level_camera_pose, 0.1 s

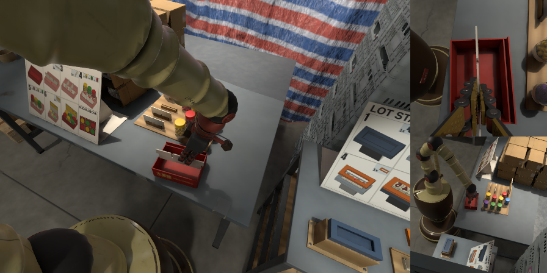R -43 544 369, -33 94 9, 28 1 96, 2. Base. Camera 632, 3 76 65, 100 -4 0
R489636342467594509528501596002 B500500500

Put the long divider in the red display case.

R489641342467594509528500596000
